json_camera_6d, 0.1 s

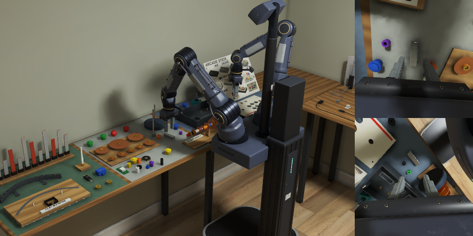R 340 -147 2972, 0 90 43, 10 43 -90, 42. L -47 58 2885, 0 90 44, -64 33 -69, 42. Base. Camera 1372, 0 -90 -44
{"right": {"position": [0.340, -0.147, 2.972], "rotation": [0.995, -0.044, 0.091, 0.101, 0.432, -0.896], "gripper": 0.042}, "left": {"position": [-0.047, 0.058, 2.885], "rotation": [0.764, 0.285, -0.579, -0.645, 0.331, -0.689], "gripper": 0.042}, "base": [0.000, 0.000, 0.000]}

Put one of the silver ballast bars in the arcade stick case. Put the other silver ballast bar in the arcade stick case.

{"right": {"position": [0.342, -0.117, 2.986], "rotation": [0.967, -0.104, 0.232, 0.254, 0.422, -0.870], "gripper": 0.042}, "left": {"position": [-0.047, 0.059, 2.885], "rotation": [0.765, 0.283, -0.579, -0.644, 0.331, -0.689], "gripper": 0.042}, "base": [0.000, 0.000, 0.000]}
